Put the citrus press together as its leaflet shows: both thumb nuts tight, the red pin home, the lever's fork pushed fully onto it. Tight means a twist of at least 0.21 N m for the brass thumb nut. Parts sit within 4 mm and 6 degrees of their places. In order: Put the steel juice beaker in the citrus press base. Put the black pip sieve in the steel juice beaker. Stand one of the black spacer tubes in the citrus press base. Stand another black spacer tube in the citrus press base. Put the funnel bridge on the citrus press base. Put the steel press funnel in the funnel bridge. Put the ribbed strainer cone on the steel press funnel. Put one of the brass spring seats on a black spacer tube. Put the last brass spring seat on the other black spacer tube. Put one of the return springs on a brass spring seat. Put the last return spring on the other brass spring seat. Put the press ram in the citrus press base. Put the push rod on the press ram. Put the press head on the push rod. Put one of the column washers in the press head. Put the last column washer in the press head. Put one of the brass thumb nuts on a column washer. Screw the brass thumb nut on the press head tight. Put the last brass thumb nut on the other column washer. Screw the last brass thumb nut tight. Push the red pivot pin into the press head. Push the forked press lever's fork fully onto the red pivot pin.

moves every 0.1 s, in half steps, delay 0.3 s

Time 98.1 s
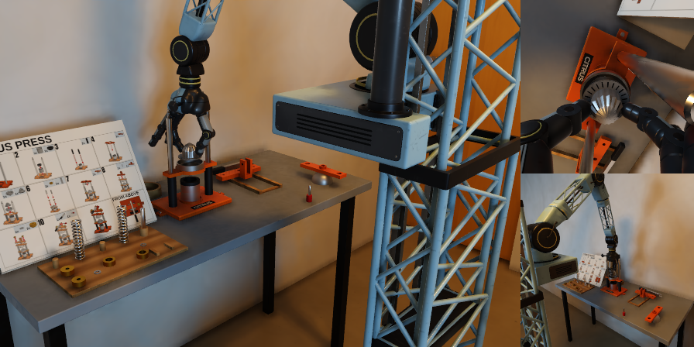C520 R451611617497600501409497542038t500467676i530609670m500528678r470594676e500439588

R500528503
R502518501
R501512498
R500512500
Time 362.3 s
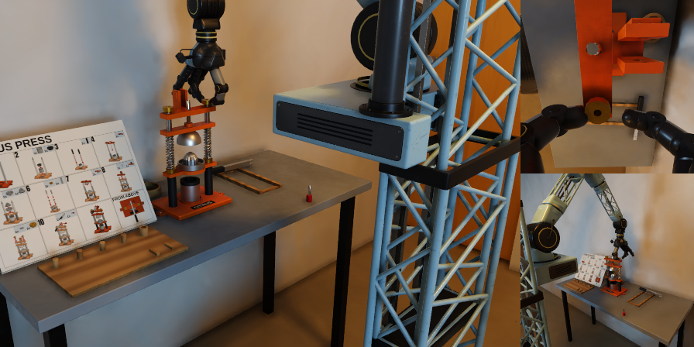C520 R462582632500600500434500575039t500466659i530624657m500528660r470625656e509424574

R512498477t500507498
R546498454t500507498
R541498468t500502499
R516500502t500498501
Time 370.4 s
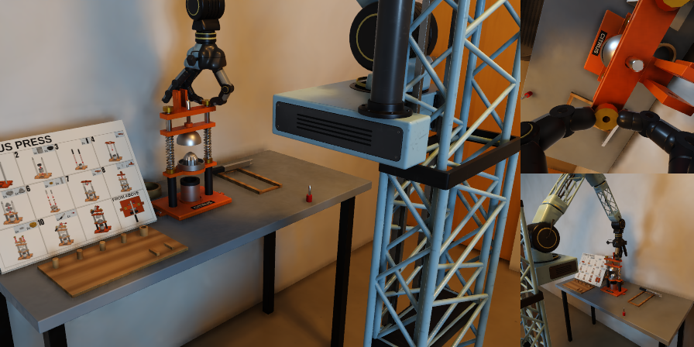C520 R463582629500600500408500539022t500475656i530619662m500520658r470619662e513423576

Ri500492505r500492505
R500498500500502500500i500492505r500492505
R500498500500520500500i500492505r500492505
R500498500500542500500i500492505r500492504
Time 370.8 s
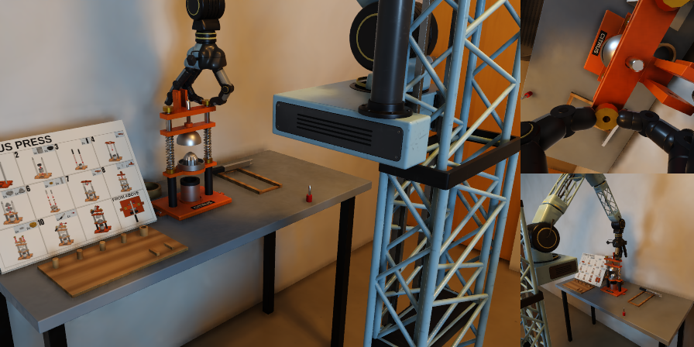C520 R463582629500600500408500539021t500476657i530609669m500520658r470609669e513423576

R500500500500560500500
R500500500500570500500
R500498500500574500500i500499500r500496502
R500498500500576500500
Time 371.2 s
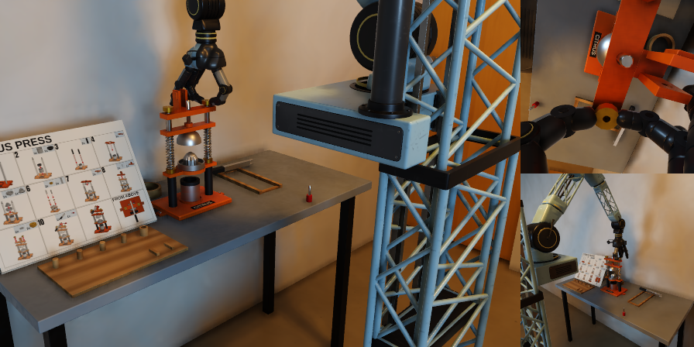C520 R463582629500600500418500558021t500476657i530600674m500520659r470599674e512423575

R500500500500576500500
R500500500498574499500i500498501
R500500500498562499500
R500500500500546500500
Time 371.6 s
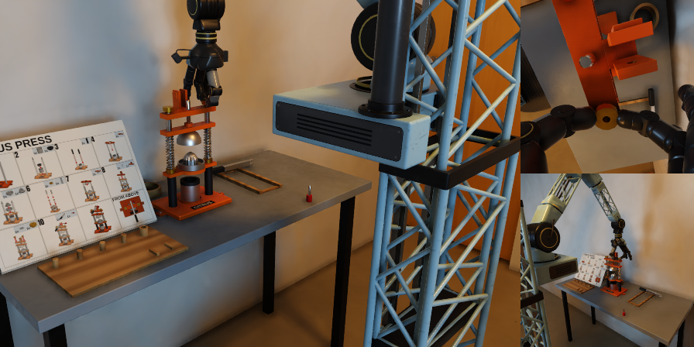C520 R463582629500600500461500592021t500476657i530598675m500520659r470595676e507423570

R500500500500526500500
hold
hold
R500500500500520500500
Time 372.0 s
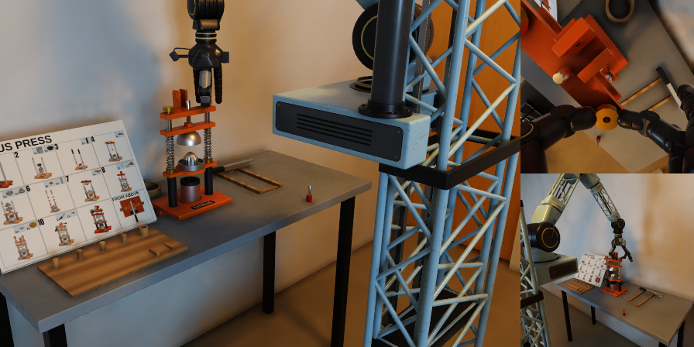C520 R463582629500600500499500600022t500476657i530596676m500521659r470595677e503424566

R500500500500536500500
R500500500500540500500
R500500500500536500500
R502500501498524499500
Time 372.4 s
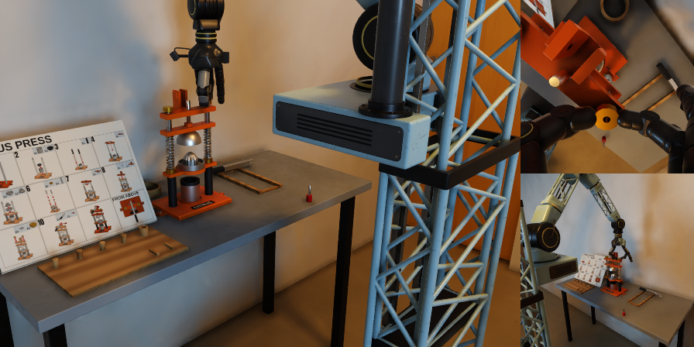C520 R463582629500600500509500600022t500476657i530596676m500521659r470595677e502424565

R506500499
R508500499500504500500
hold
hold
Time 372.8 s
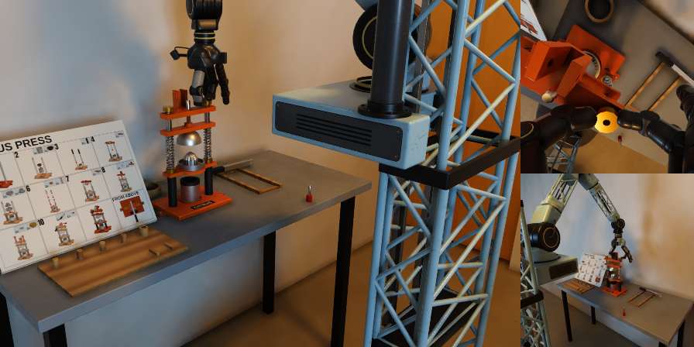C520 R462582630500600500528500596021t500476657i530596676m500521659r470595677e499425563

R507500497499518502500
R507500497499534502500
R508500496497538500500
R508500496498534499500
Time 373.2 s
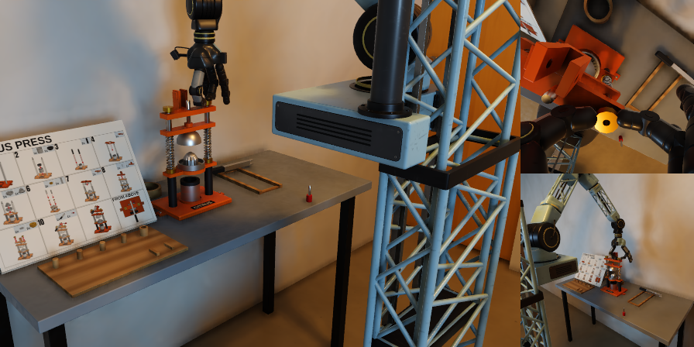C520 R462582630500600501530499595021t500476657i530596676m500521659r470595677e499425562

R509500494500522500500
hold
hold
hold
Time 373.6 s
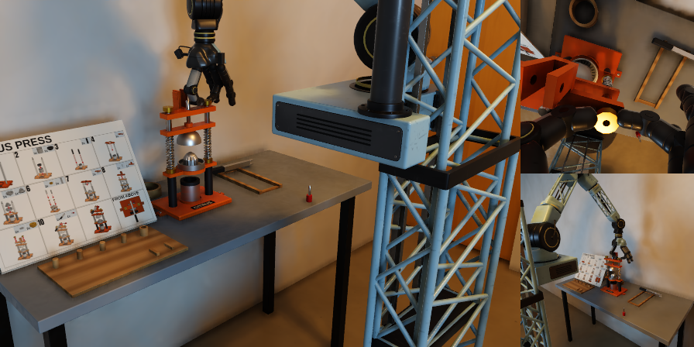C520 R462582630500600500553500585021t500476657i530596676m500521659r470595677e497426560

Rt500507497m500487495
Rt500499500m500499500
Rm500499500
R505502496m500500499
Rt500500499m500500499
Rt500499500
